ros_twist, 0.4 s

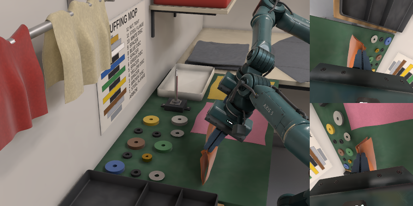R 430 84 128, 48 1 -88, -88 -1 -48, 2. L 428 273 125, 47 -1 -88, 88 0 47, 2. Base. Camera 289 1170 700, 28 -85 -44, -95 -30 -1

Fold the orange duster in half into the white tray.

right_twist: {linear: {x: 0.014, y: -0.001, z: 0.040}, angular: {x: 0.00, y: -0.24, z: 0.00}}
right_gripper: {position: 0.000}
left_twist: {linear: {x: 0.016, y: 0.001, z: 0.039}, angular: {x: 0.00, y: -0.26, z: 0.00}}
left_gripper: {position: 0.000}
cmd_vel: {linear: {x: 0.000, y: 0.000}, angular: {z: 0.000}}
